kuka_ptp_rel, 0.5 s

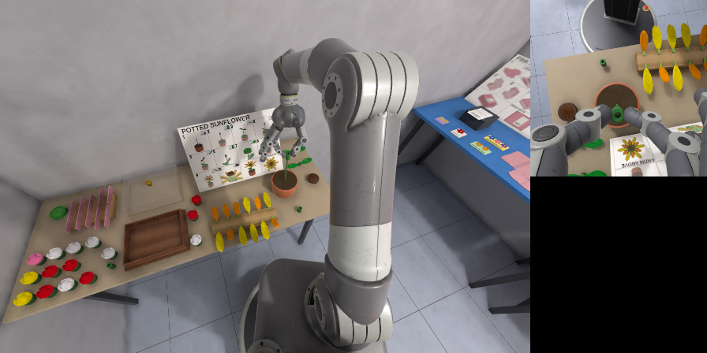R joints -11 32 5 85 -34 104 -118, 542 131 248, -37 -8 -92, -21 98 0, 13, tips 0 -20 175, 30 98 175, 0 16 178, -30 98 175. Torso joints 701. Base. Camera 12 164 811, 58 6 -81, 10 -99 0

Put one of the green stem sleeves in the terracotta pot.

PTP_REL {A1 -0.98, A2 2.90, A3 -1.38, A4 3.16, A5 4.06, A6 -8.23, A7 3.23}
GRIP(0.0)
